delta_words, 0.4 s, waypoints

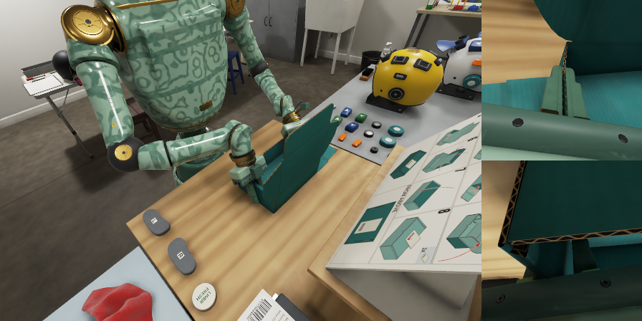R 14 568 424, 26 88 -40, 71 11 70, 22. L 207 527 581, 36 37 -86, -92 -2 -39, 2. Base. Camera 591, -5 69 72, 100 7 0

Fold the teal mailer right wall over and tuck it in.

R right 1 down 4 tipaway 1 tipright 1 open 4 L right 1 down 8 away 1 tipright 1 close 2 B500500500
